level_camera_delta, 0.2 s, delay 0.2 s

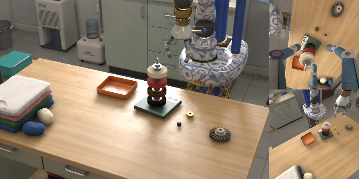R 188 798 1607, 1 100 2, -61 2 -79, 78, tips 0 -50 146, 39 23 147, -41 23 147. Base. Camera 1105, -1 52 86, 100 2 0

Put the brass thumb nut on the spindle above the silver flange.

R550567475499499500477t500515500i491495500m510494500 B500500500
